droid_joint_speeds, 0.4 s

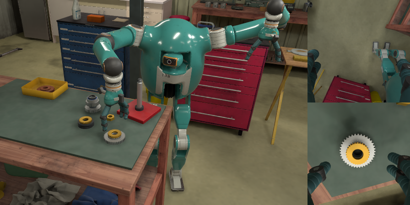R joints 107 50 -83 47 -79 90 54, 652 -277 96, 0 0 -100, -83 56 0, 96, tips 0 -57 145, 12 56 147, -12 56 147. L joints 112 112 -63 115 -60 110 -55, 327 404 279, -1 0 -100, 0 -100 0, 126, tips 0 75 145, 12 -74 147, -12 -74 147. Torso joints 440. Base. Camera 1592 -148 698, -88 2 -48, 0 100 4

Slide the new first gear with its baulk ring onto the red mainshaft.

[-0.11, -0.03, -0.01, -0.01, -0.02, -0.12, 0.00, 0.23, 0.000, 0.000, 0.000, 0.000, 0.000, 0.000, 0.000, 0.000, 0.000, 0.00, 0.00, 0.00, 0.00, 0.00, 0.00, 0.00, 0.00, 0.000, 0.000, 0.000, 0.000, 0.000, 0.000, 0.000, 0.000, 0.000, 0.000, 0.000, 0.000, 0.000]
